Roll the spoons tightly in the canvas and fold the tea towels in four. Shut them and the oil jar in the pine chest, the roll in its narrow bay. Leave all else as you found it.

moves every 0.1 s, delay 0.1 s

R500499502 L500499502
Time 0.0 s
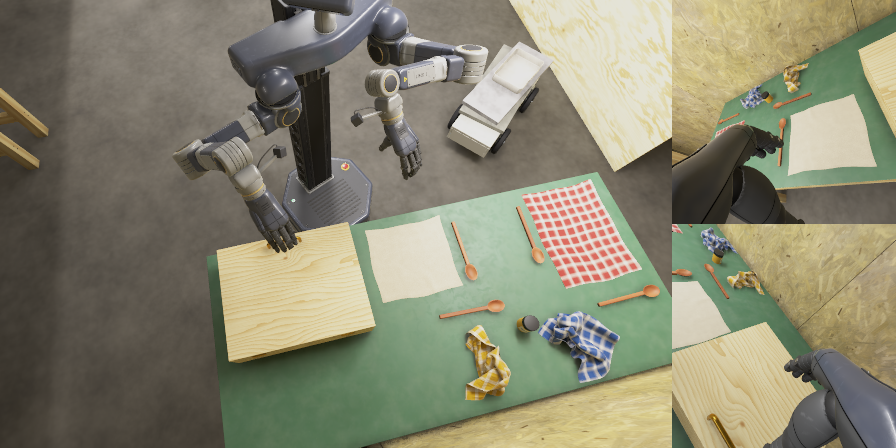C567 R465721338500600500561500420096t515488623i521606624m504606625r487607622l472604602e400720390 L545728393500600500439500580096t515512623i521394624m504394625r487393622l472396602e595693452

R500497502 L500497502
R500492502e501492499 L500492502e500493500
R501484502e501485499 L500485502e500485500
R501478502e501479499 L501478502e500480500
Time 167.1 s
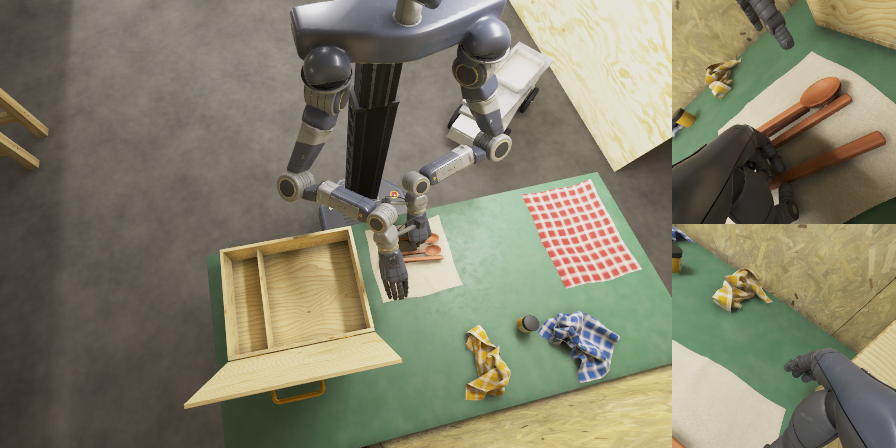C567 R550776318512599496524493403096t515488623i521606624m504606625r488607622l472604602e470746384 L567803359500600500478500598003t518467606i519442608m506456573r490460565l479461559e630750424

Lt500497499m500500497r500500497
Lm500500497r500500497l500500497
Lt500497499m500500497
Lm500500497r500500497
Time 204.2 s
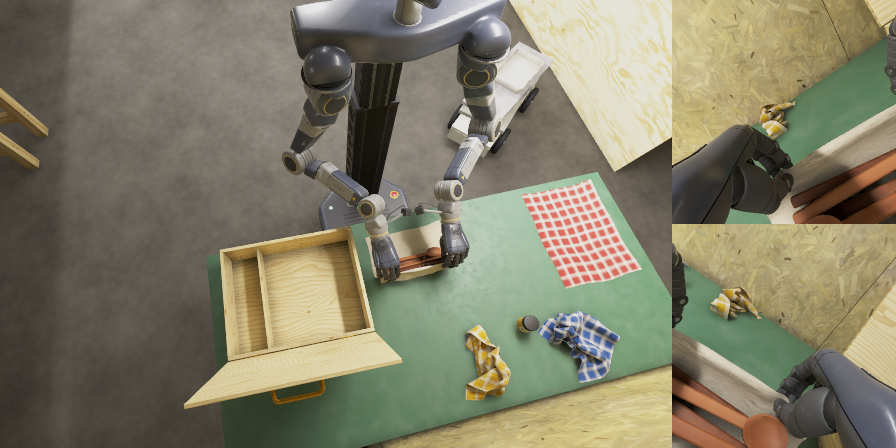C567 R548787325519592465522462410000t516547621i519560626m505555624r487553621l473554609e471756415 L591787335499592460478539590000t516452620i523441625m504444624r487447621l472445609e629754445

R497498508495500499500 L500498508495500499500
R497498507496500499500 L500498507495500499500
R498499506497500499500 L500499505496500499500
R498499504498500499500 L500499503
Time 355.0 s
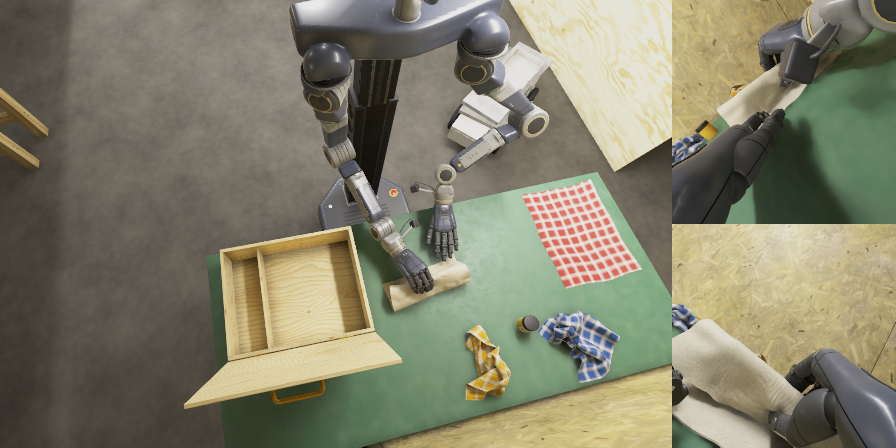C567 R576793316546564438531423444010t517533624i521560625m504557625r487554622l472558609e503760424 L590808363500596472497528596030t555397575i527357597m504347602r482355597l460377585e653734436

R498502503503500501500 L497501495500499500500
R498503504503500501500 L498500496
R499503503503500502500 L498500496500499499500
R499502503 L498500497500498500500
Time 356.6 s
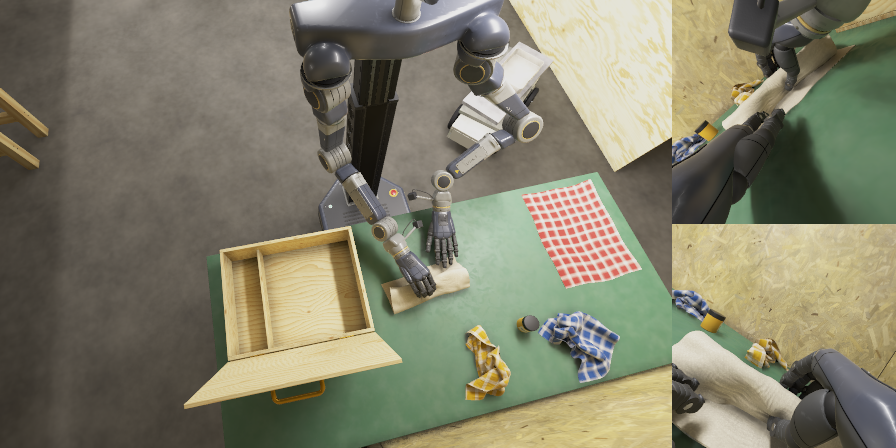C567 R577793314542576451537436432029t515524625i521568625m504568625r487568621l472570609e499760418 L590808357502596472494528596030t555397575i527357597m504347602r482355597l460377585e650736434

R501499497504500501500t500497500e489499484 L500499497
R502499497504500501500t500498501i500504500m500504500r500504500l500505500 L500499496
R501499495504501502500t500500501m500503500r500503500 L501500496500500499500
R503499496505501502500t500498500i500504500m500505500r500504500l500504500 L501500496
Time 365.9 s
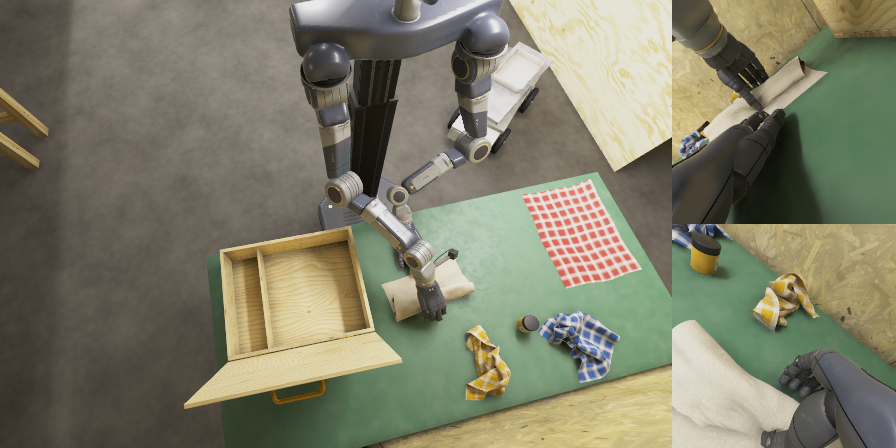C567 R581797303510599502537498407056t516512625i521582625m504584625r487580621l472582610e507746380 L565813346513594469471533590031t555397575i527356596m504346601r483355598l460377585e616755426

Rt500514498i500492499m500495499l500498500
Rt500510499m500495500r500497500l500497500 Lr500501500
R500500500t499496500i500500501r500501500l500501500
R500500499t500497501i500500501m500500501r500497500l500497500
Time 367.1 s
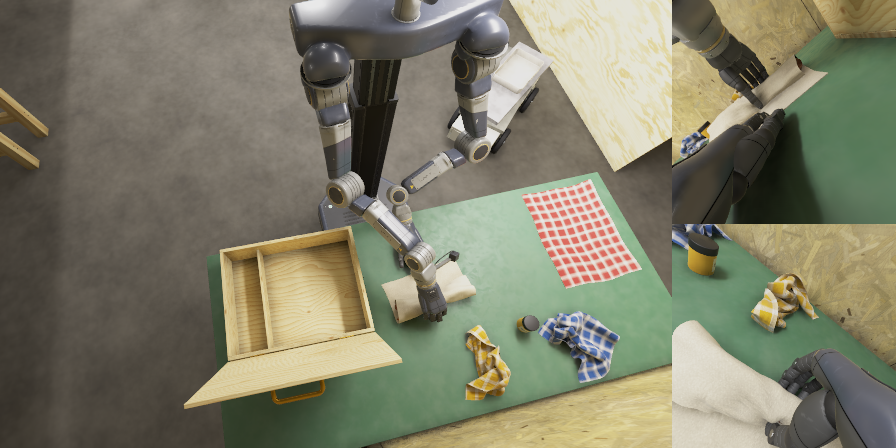C567 R581797301510599502537498407036t515523624i521572625m504575625r487570621l472573609e508744379 L565813346513594469471534590030t555397575i527357597m504346602r483355598l460377585e616755426

R500500499t501509498i500494499m500496499r500497500l500496500
R501499499t500507499m500496500r500497500
R501500499i500496500l500497500
R501500499t500506499i500497500m500497500r500497500l500497500
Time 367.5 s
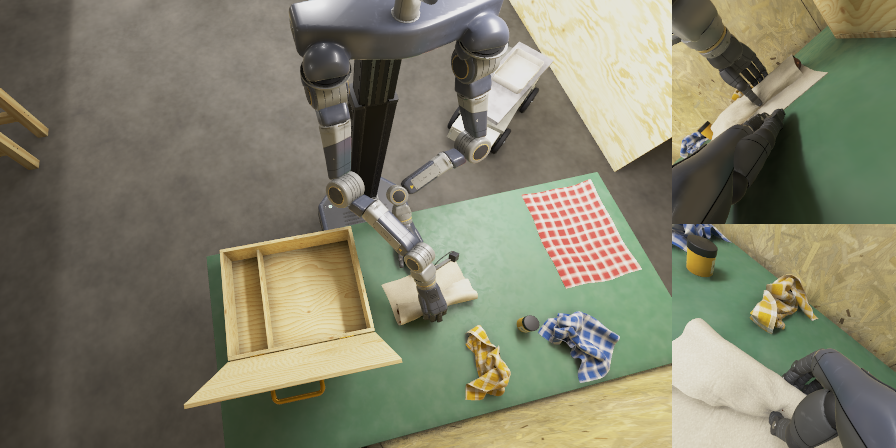C567 R581797301511599501537497407019t516533622i521564624m504569624r487567621l472569609e509744378 L565813346513594469471534590030t555397575i527356597m504346602r483355598l460377585e616755426

Rt501507499i500496500m500497500r500497500l500497500 Lm500507506
Rt501508498r500497500l500497500
Rt501509498i500496499m500497500r500497500l500496500
Rt501510498i499495499r500497500
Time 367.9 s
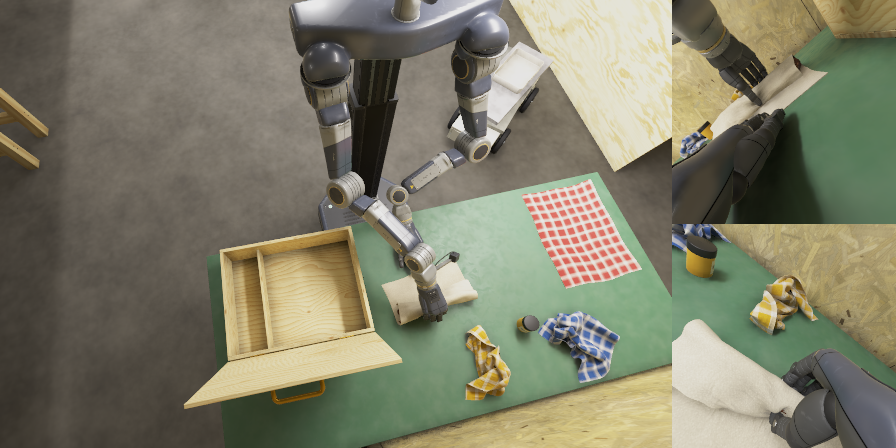C567 R582797300511599501537497407016t515533623i521563625m504566624r487564622l472567609e509744378 L565813346513594469471533590030t555397575i527356597m504347601r483355598l460377585e616755426

Rt501509498r500497500
R500501500499501500500t501508498i500496499m500499500r500497500l501497500
Rt500506499i500497499l501496500 Lm501506507
Rt500504499i500499499
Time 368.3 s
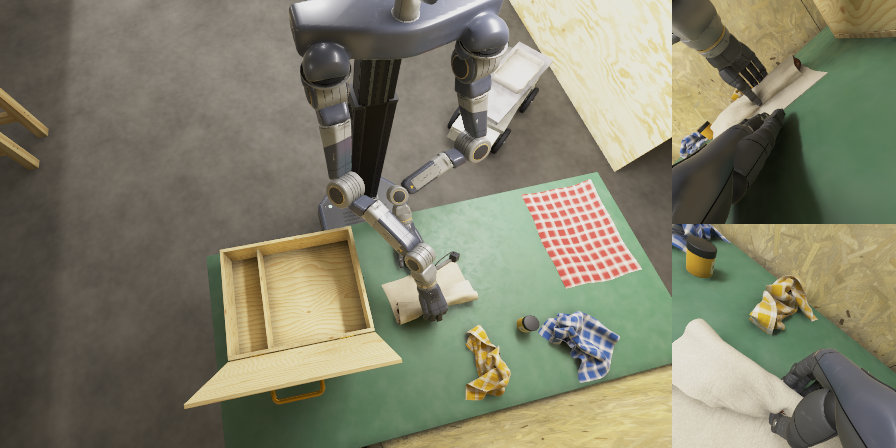C567 R582797300511599501537497407016t515532623i521562625m504564624r487562622l472565610e509744378 L565813346513594469471533590030t555397575i527356597m504347601r483355598l460377585e616755426

R500501501500500500500t500503500m500501501
Rt500502500i500500501
Rt500502500i500500501r500498500 Li500504503
Rt500502500
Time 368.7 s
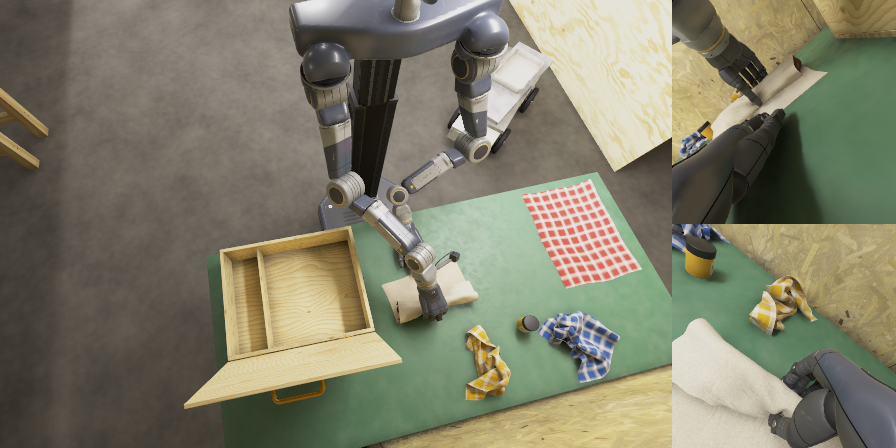C567 R582797300511599501537496407018t515530624i521562625m504565625r487561622l472563610e509744378 L565813346513594469471533590030t555397575i527356597m504347602r483355598l460377585e616755426

Rl500498499
Rr500498499 Lm500507507
hold
Rl500498500 Li500503504
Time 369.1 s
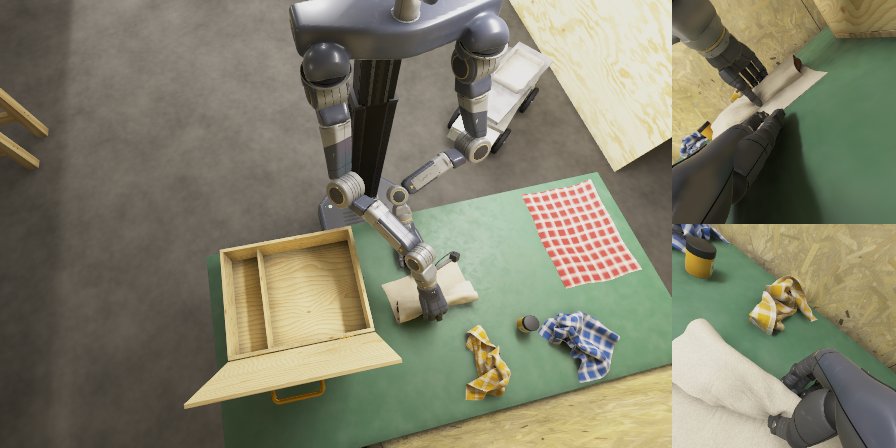C567 R582797300511599501537496407019t515529624i521562625m504565625r487560622l472562609e509744378 L565813346513594469471533590030t555397575i527357597m505347602r483355598l460377585e616755426

hold
Rt500503500
Rt500502500i500501500r500501500l501500500
R499501501t500501500i500502500r500503500l501503500 Lm500507508
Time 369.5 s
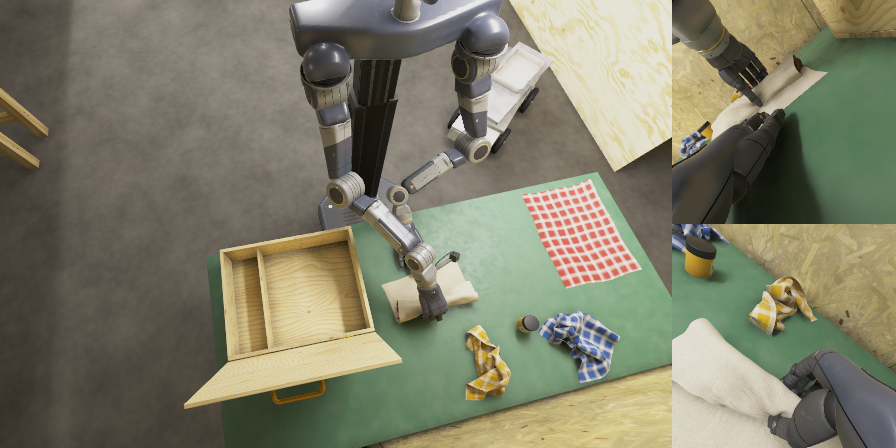C567 R582797300511599501537496407019t515529625i521562625m504565625r487559622l472561609e509744378 L565813346513594469471533590030t555397575i527357597m504347602r483355598l460377585e616755426

R498501502t500494500i500509500m500506500r500511500l501510500
R498501502501501501500t500500499i500503500m500501500r501505500l500505500
R498501502t500491499i500508500m500507500r501511500l500510500
Rt500499500i500501500m500501500r500503500l500502500
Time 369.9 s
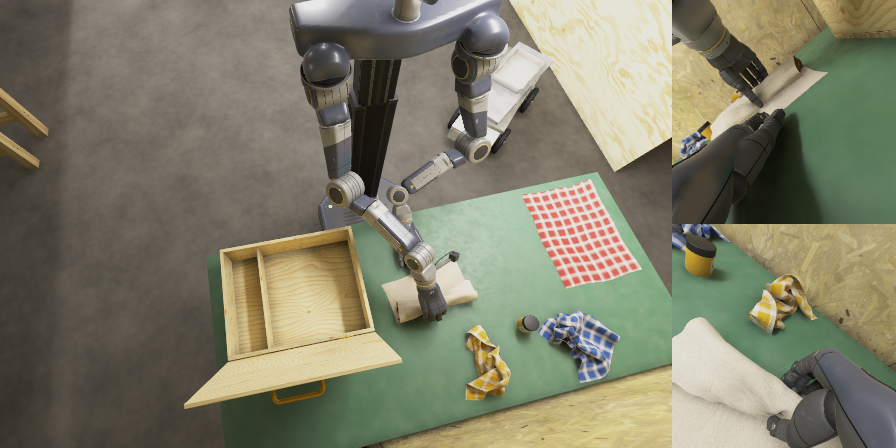C567 R581797301510599502536498407026t515527624i521568625m504568625r487567622l473568610e509744379 L565813346513594469471534590030t555397575i527357597m504347602r483355598l460377585e616755426

R498499502500501500500t500491500i500508500m500508500r500509500l500510500 Li500503503
R498499502t500499500i500502500m500502500r500502500l500502500
R497499501t500491500i500509500m500509500r500509500l500510499
R496499500t500499500i500502500m500502500r500502500l500503500 Li500502503
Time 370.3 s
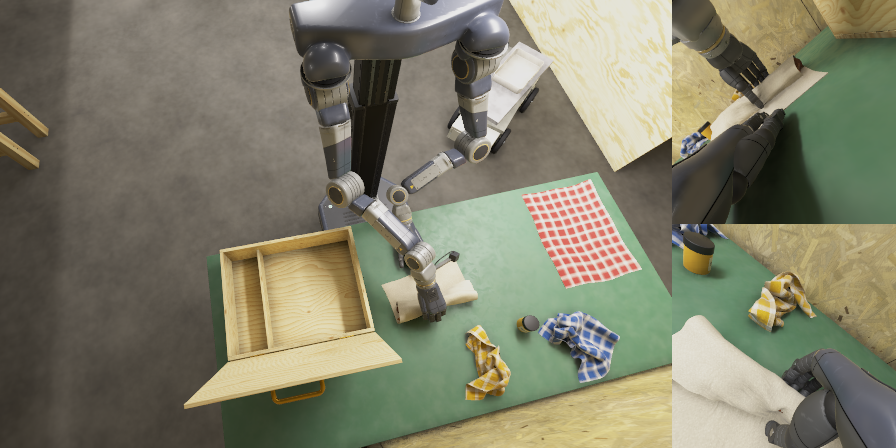C567 R581797301510599502536498407038t515520624i521574625m504574625r488574622l473576610e508745379 L565813346513594469471534590030t555397575i527357597m504347602r483355598l460377585e616755426

R495499500500501500500t500491500i500508500m500508500r500508500l500509500e496499497
R495499500t500499500i500501500m500502500r500501500l500504500 Lm501507507
R495499500t500491500i500508500m500508500r500508500l500507500
R495500501t500497500i500501500m500502500r500501500l500503500
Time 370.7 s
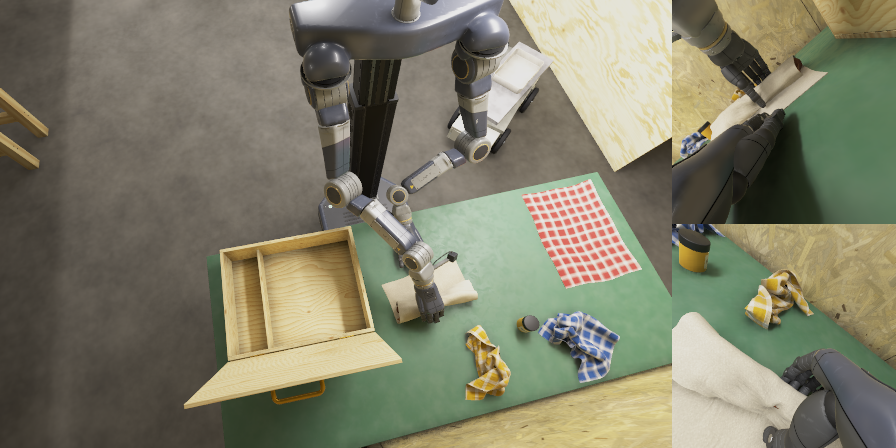C567 R579797301510599501535498406050t515514624i521580625m504580626r488581622l473584610e506745379 L565813346513594469471534590030t555397575i527357597m504347602r483355598l460377585e616755426

R495499500500501500500t500491500i500508500m500508500r500508500l501503500
R495499500t500496500i500502500m500502500r500501500l500504499
R494499500t500491500i500509500m500508500r500509500l500506498
R492500499t500497500i500502500m500501500r500502500l500501500
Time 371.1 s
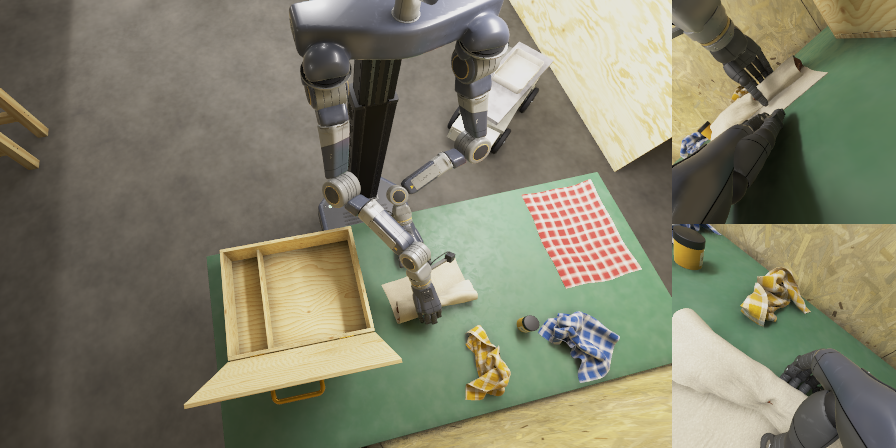C567 R577797301510599501534498406063t515507625i521586626m504586626r487586622l473589609e505746379 L565813346513594469471534590030t555397575i527356597m504347602r483355598l460377585e616755426

R490500499501501500500t500492500i500509500m500509500r500509500l500506498
R490500499t500498500i500503500m500503500r500503500l500502499
R491500498t500494500i500507500m500507500r500507500l499506498
R491500498501501501500t501497500i500503500m500503500r500503499l499503499
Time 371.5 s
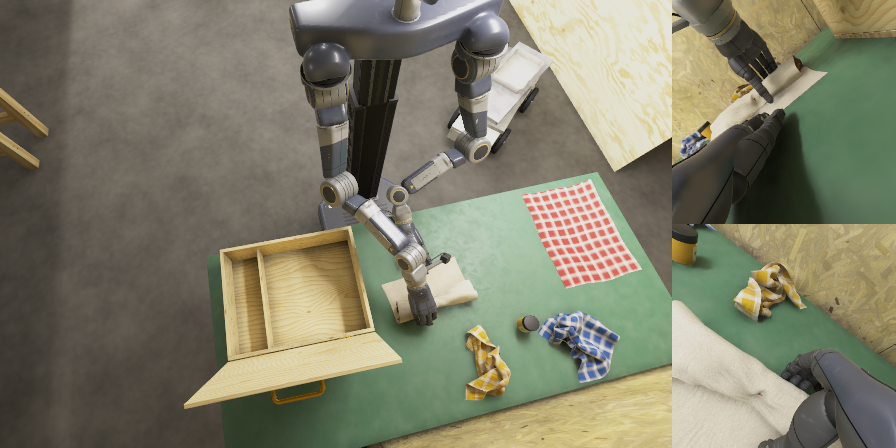C567 R572797300510599502533499406078t514500625i521593626m504593626r487594622l473593608e503747380 L565813346513594469471534590030t555397575i527356597m504347602r483355598l460377585e616755426

R491500498t501496500i500504500m500504500r500504499l499505498 Li500503502
R491499498
R492500499r500502500l500502499
R493500499
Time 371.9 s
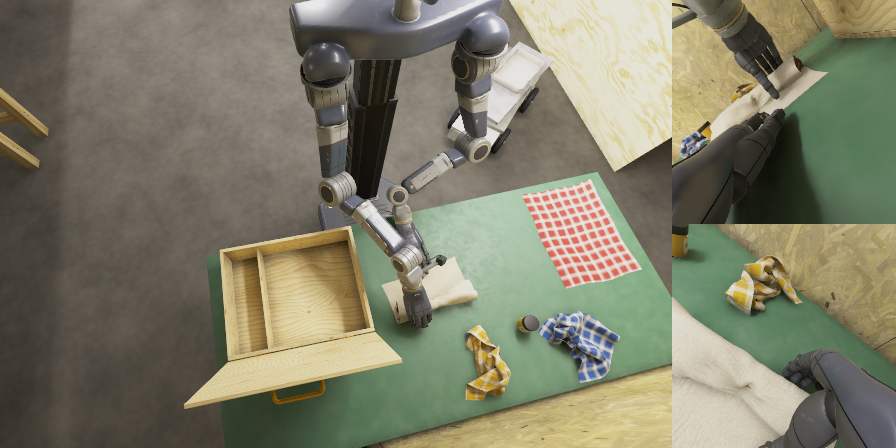C567 R569797299510599503532500405086t515496625i521598626m504597626r487598621l472597606e502747380 L565813346513594469471534590030t555397575i527357597m504347602r483355598l460377585e616755426

R493500499
R493500499 Li500502503
R493500499
R493500499
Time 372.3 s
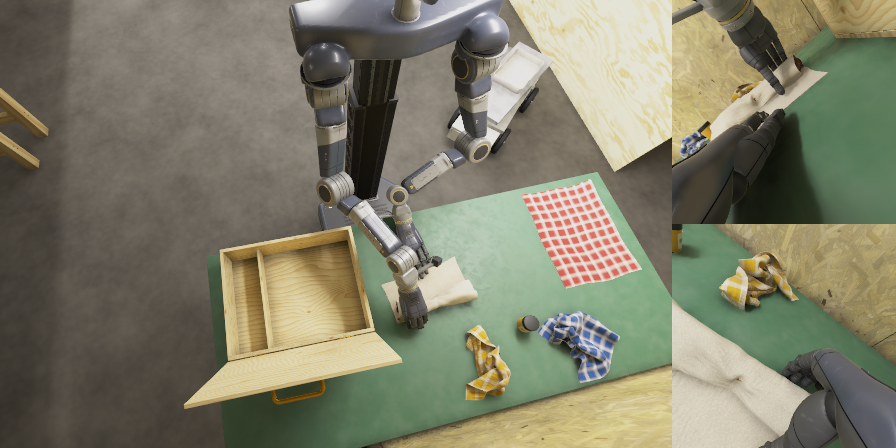C567 R565797298510599503532500405086t515496625i521598626m504597626r487599621l472597606e500747381 L565813346513594469471534590030t555397575i527357597m504347602r483355598l460377585e616755426

R493500499
R494500499
R496500499
hold
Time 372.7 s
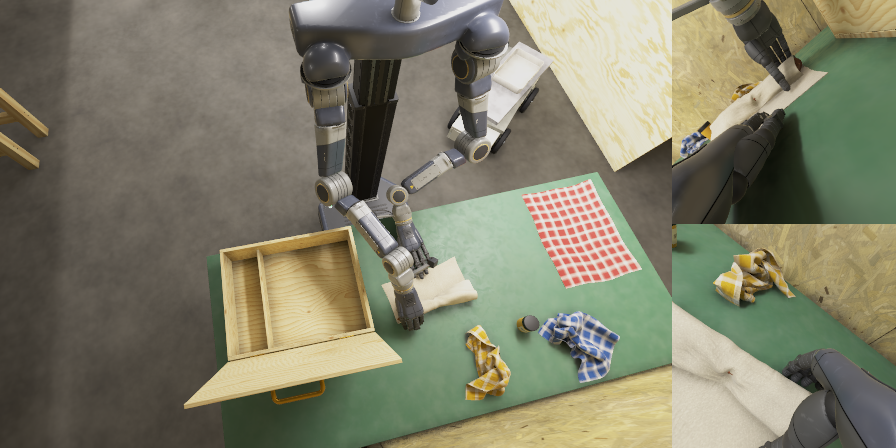C567 R563797297510599503532500405086t515496625i521598626m504597626r487599621l472597606e499748382 L565813346513594469471534590030t555397575i527357597m504347602r483355598l460377585e616755426

hold
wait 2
R500499500i500501500r500498500l499500500
R500499499t500505501i500498500m500499500r500495500l500498501
R500499499t500503500m500497500r500496500
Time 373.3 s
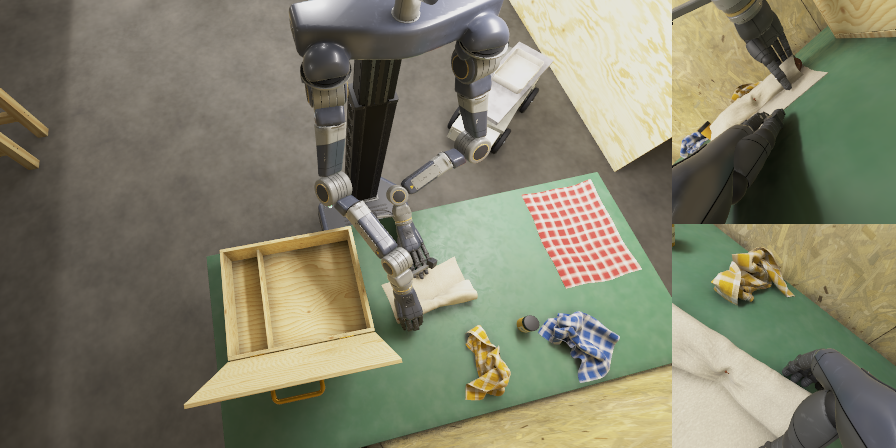C567 R563797297510599503532500405087t515496625i521598626m504597626r487598621l472596606e499748381 L565813346513594469471534590030t555397575i527357597m504347602r483355598l460377585e616755426

R501499499t500504500i500496500m500496500r500495500l500497501
Ri500497499m500496499
R501499500t499503500i500497500m500496500r500495500l500497501
R500499499t499503500i500496500m500495500l500498501
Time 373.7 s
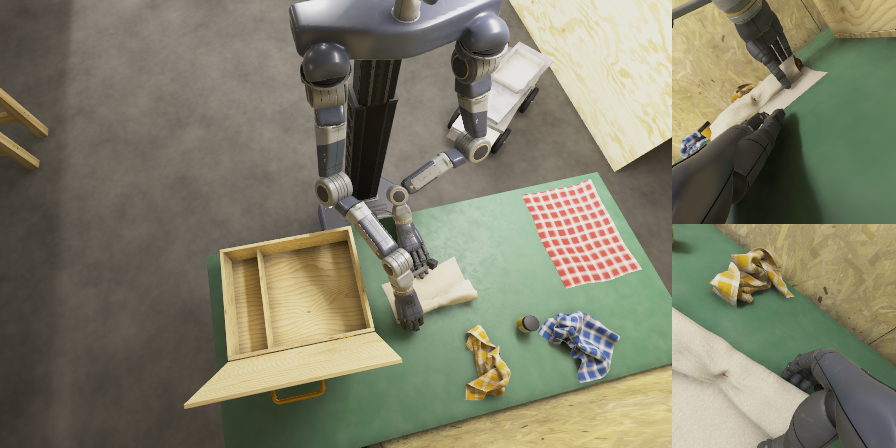C567 R563797296510599503532500405077t515501625i521593625m504592625r487591621l472593608e500747381 L565813346513594469471534590030t555397575i527357597m504347602r483355598l460377585e616755426

R500499499501500500500i500495500m500495500r500495500l500496501
R500499499t500503500m500495500 Lm500507508
R501499499i500496500m500495500r500496500l500496501
R501499499t500503500i500495500
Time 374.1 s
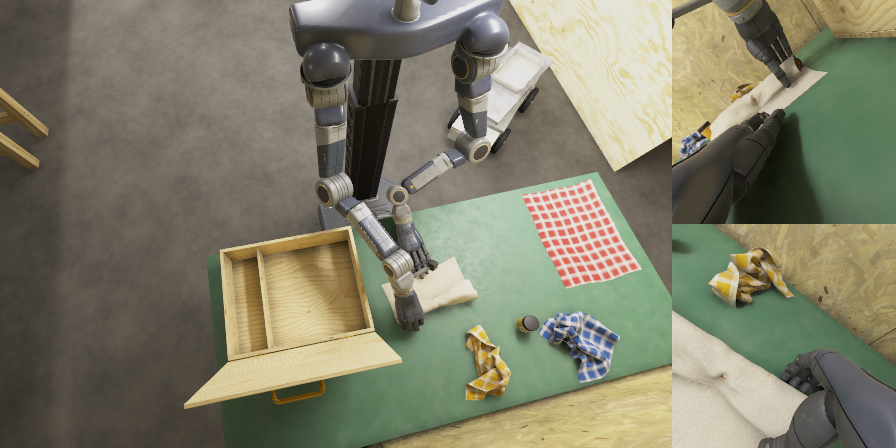C567 R563797296510599504532501405068t515504625i521588625m504586625r487586621l472588609e500746380 L565813346513594469471534590030t555397575i527357597m504346602r483355598l460377585e616755426

R501499499500499499500t500503500i500495500m500496500r500496500l500496500
R501500499i500495500m500497500
R500500499t500506500i500495500m500496500r500496500l500496500 Li501502503m501508507
R500500499t500502500i500499500m500499500r500494500l500495500
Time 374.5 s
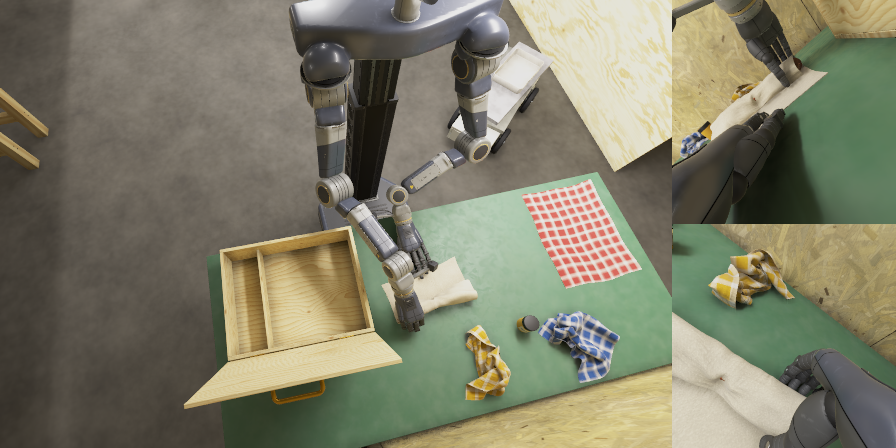C567 R563797295510599504533500406059t515507625i521582625m504582625r487582621l473584609e500746379 L565813346513594469471534590030t555397575i527357597m504346602r483355598l460377585e616755426

R500499499t500507500i500496500m500498500r500494500l500495500
R501499499499499500500t500503500m500497500r500498500l500498500
Rt500503500i500495500m500495500r500498500l500498500 Li500502502
R501500499t500504500
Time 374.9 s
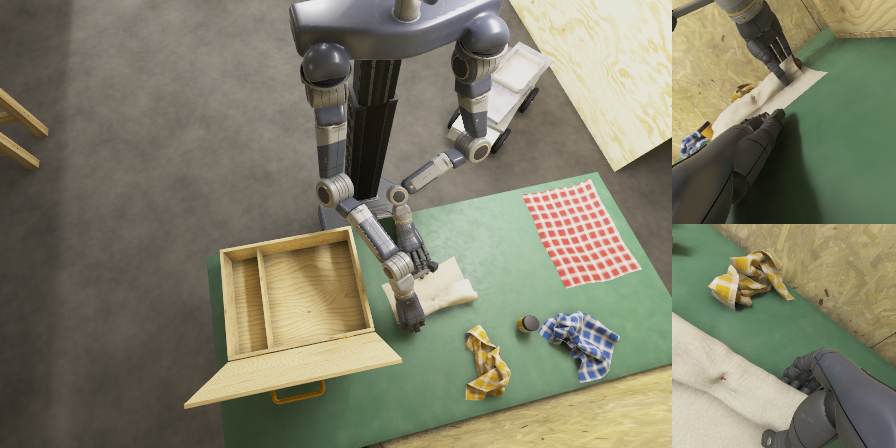C567 R564797294510599503534500406051t515512625i521578625m504578625r487578621l473580609e500746379 L565813346513594469471534590030t555397575i527356597m504347602r483355598l460377585e616755426

Rt500504500i500496500m500495500r500497500l500497500
R501499499500499500500t500505500 Li499502502
R501499499499499500500t500505500i500496500m500496500r500496500l500496500 Lm500507508
R500499499t500505500
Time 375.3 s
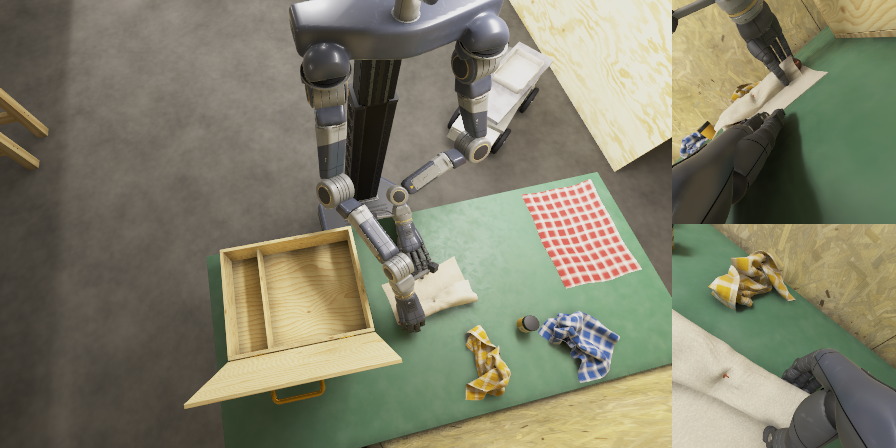C567 R564797293510599503535499406042t515517625i521574625m504573625r487575621l473576609e501745378 L565813346513594469471533590030t555397575i527356596m504347601r483355598l460377585e616755426

R500500499t500506500i500496500m500496500r500496500l500496500
Rt500502499i500499500m500499500r500496500l500496500 Li500503503
R501500499499499500500t500507499i500497500m500498500r500493500l500493500 Lm501508508
Rt500509498i500496499m500498499r500493500l500493500 Lm501508509
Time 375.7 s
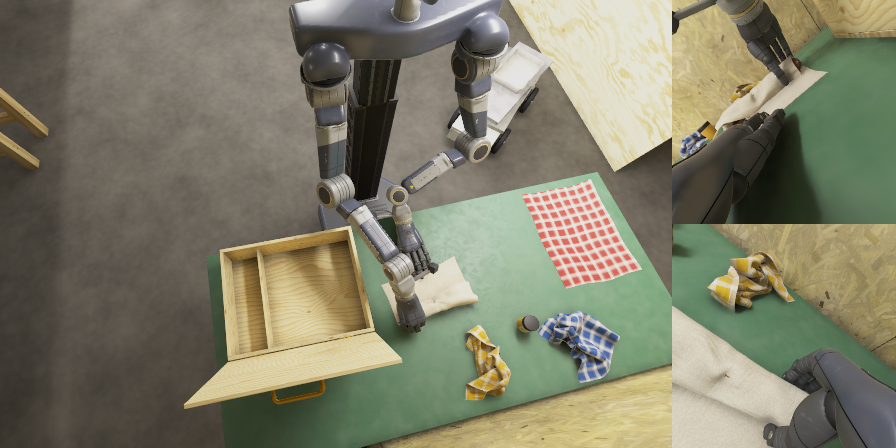C567 R564797293510599503535499406038t515518625i521571625m504571625r487572622l472573609e501745378 L565813346513594469471533590030t555397575i527356597m504346602r483355598l460377585e616755426

R500499500t500510498i500496499
Rt500508499
hold
Rt499504500m500499500r500498500
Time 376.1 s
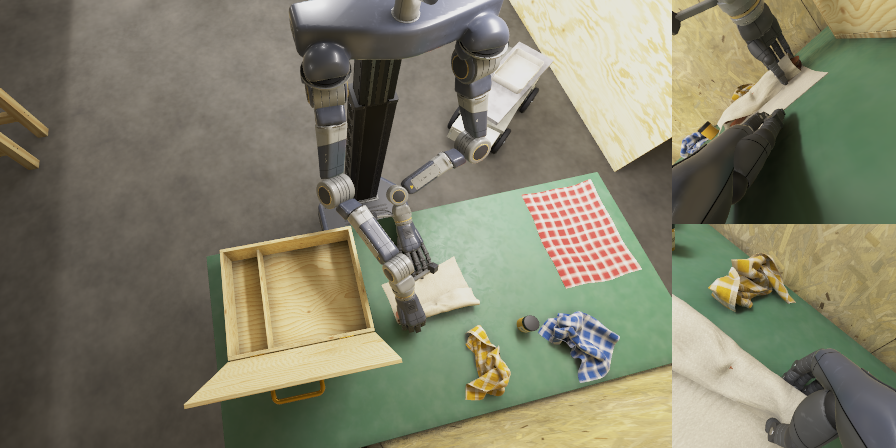C567 R564797293510599502536498407030t516524624i521568625m504569625r487567622l472568609e501745378 L565813346514594469471534590030t555397575i527357597m504347602r483355598l460377585e616755426

Ri500498500l500499500
Rt499505499m500499500r500497500l500498500 Li500502502m501508508
Ri500497500m500499500
Rt499504500i500498500r500497499l501498500 Lm501508507
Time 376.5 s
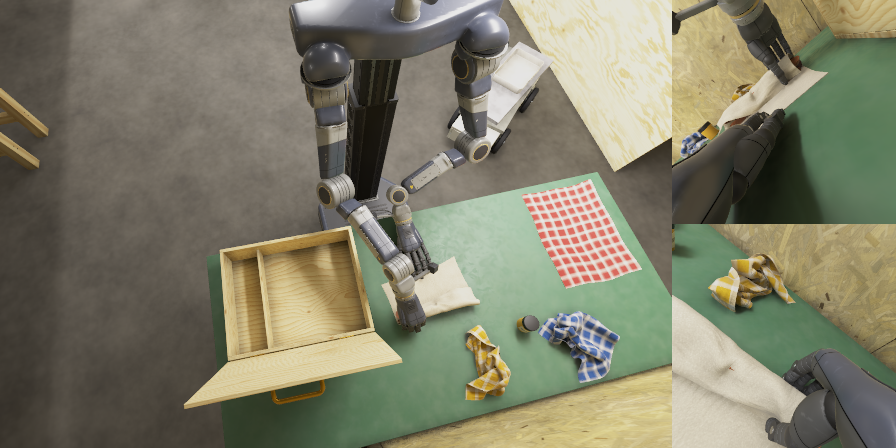C567 R564797293510599502536498407029t516524624i521568625m504568625r487566622l472567609e501745378 L565813346514594469471534590030t555397575i527357597m504347602r483355598l460377585e616755426

Rt499503500l501498500
Rr500497499
Rt500504499m500499500l500498500 Li499501502
hold
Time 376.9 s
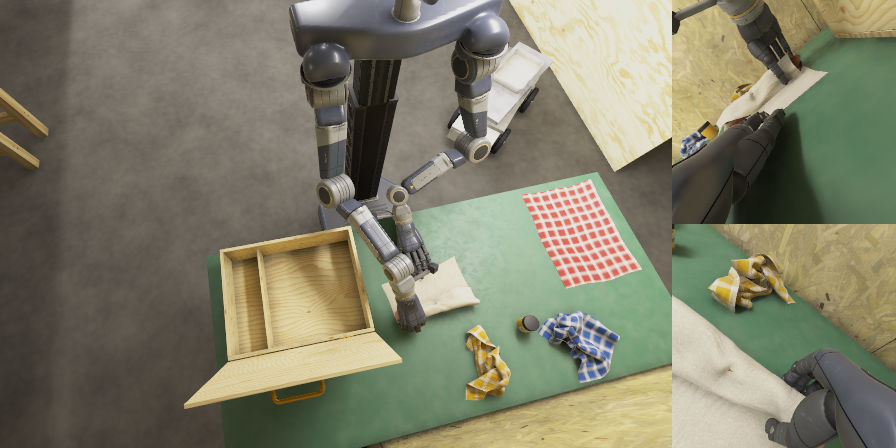C567 R564797293510599502536498407028t516524624i521567625m504567625r487565622l472566610e501745378 L565813346513594469471534590030t555397575i527357597m505347602r483355598l460377585e616755426

Rt499503500r501497500
Rt499502500 Li500502503
Rm500500501 Lm500508509
Rr500497499 L500499501500500500500
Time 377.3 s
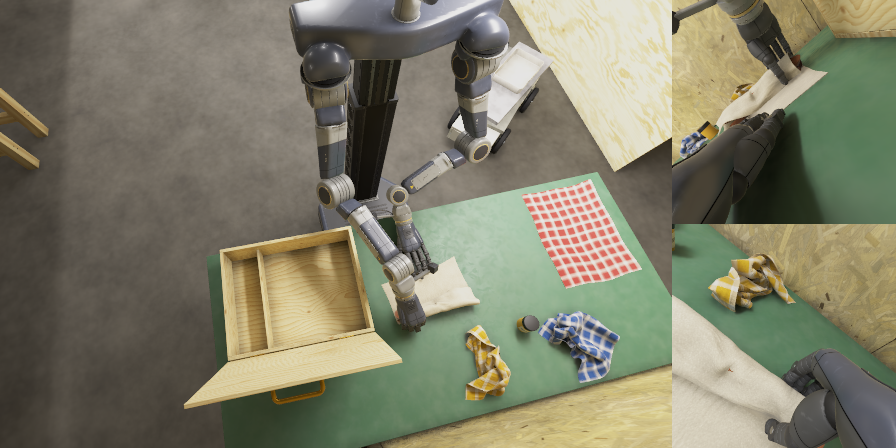C567 R564797293510599502536498407028t516523625i521566625m504567625r488564622l472565610e501745378 L565813346513594469471533590031t555397575i526356597m504347601r483355598l460377585e616755426

L502497502502500501500i500501501
Rm500499500l501498500 L505495504i500499499
L512489506503500502500m500505505
L519483505502500502500
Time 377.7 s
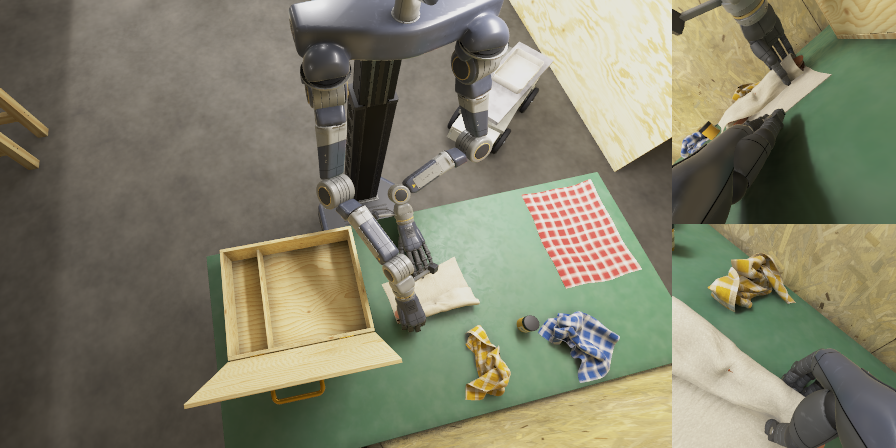C567 R564797292510599502536498407029t516522625i521566625m504566625r487564622l472564610e501745378 L566811347513595470471532590028t555397575i526358599m505351607r483355598l460377585e617755427

L525481502502500503500i500498497m499499499e524493508
L528482501502500503500m499494494e529490505
L530484499502501503500m499494493
L530486499502501504500i500499498m500496495
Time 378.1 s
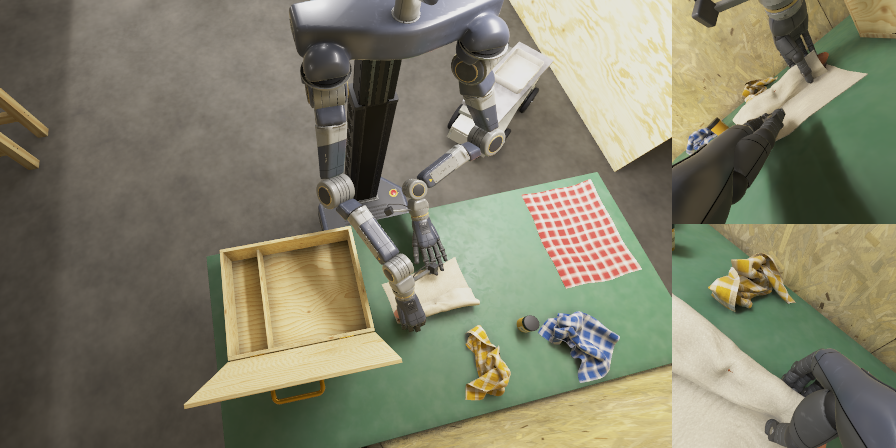C567 R564797293510599502536498407028t515522625i521566625m504566625r487563622l472563610e501745378 L579803347508596473471528591029t555397575i526357598m504349604r483355598l460377585e630751432

L529485497502501504500i500499498m500498498
L527485494502501503500i501498497
L524484490502500504500i501498497
L520483485502500504500
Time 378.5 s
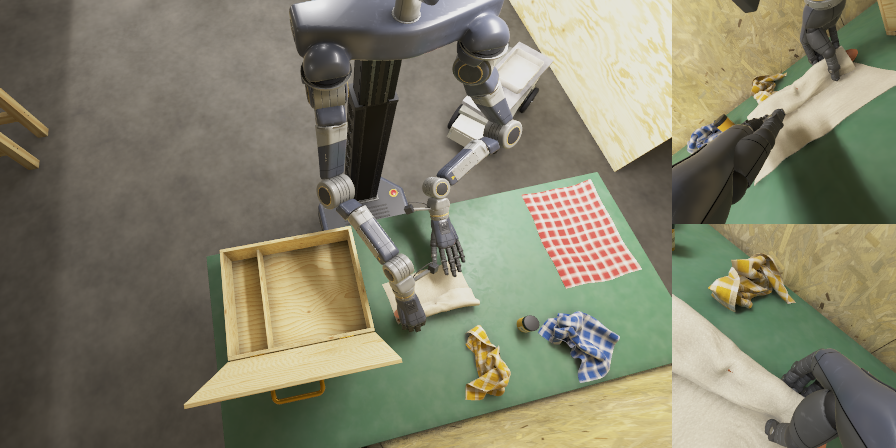C567 R564797293510599502536498407028t515522625i521566625m504566625r487563622l472563610e501745378 L590797345502597476470523592029t555397575i527359600m504346602r483355598l460377585e640745435

L516482481502500504500e512487487
L513481477502500504500
L512481475503500504500
L510481475502500505500
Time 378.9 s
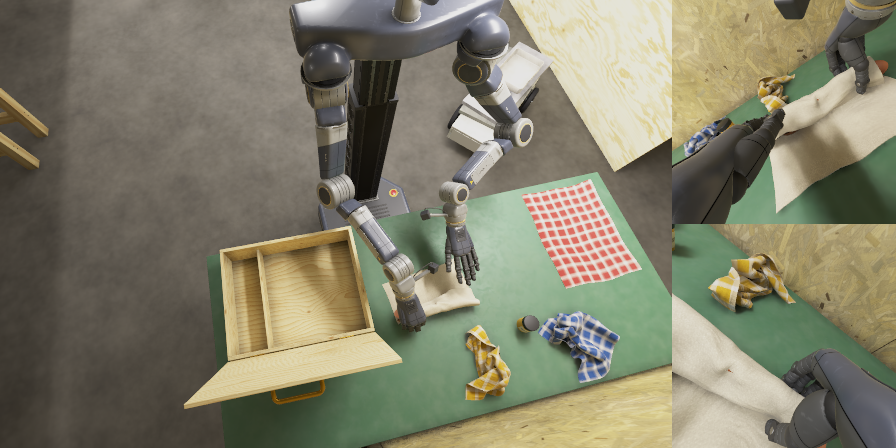C567 R564797292510599502536498407028t515522625i521566625m504566625r487563622l472563610e501745378 L597789335496598480469518593029t555397575i527359600m504347602r483355598l460377585e645740428

L510480475502500505500
L511480475502500504500e508481479
L509483479501500504500e507482481
L506487484501500503500e504488487
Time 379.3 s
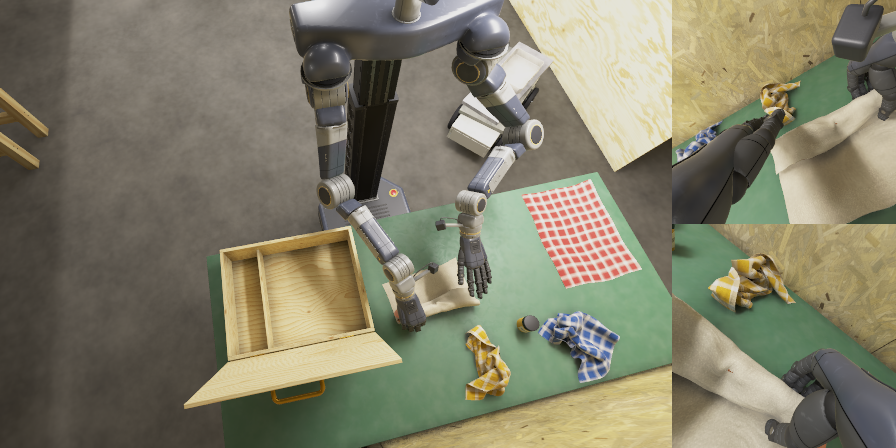C567 R564797292510599502536498407028t515522625i521566625m504566625r487563622l472563610e501745378 L601781324489598483468513594029t555397575i527359600m504347602r483355598l460377585e648732420

L503492491e501494492
hold
hold
L500500502
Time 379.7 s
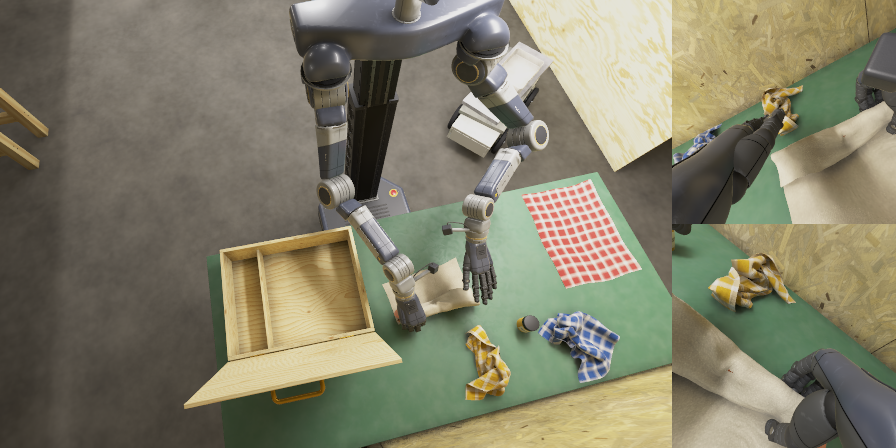C567 R564797292510599502536498407028t515522625i521566625m504566625r487563622l472563610e501745378 L602779322487598484468512594029t555397575i527359600m504347602r483355598l460377585e648731418

hold
L500500501
L500500501
L500500502
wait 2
